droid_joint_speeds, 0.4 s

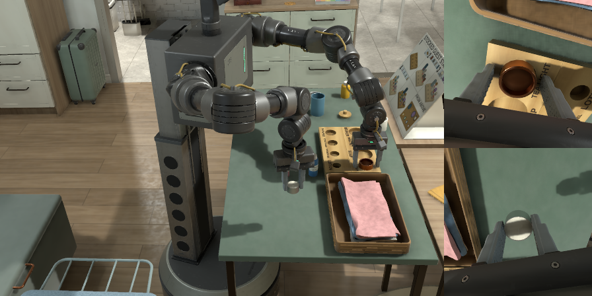R joints 118 47 -120 129 -71 9 -130, 418 -314 152, 0 0 -100, -87 -49 0, 37. L joints 93 -7 -119 58 -67 18 86, 597 17 39, 0 0 -100, -95 -31 0, 66. Torso joints 726. Base. Camera 697 -1444 1081, -34 76 -56, 93 37 -6

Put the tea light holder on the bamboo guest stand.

[0.00, 0.00, 0.00, 0.00, 0.00, 0.00, 0.00, 0.69, 0.07, 0.03, 0.05, 0.08, -0.05, 0.01, 0.03, 0.40, 0.000, 0.000, 0.000, 0.000]
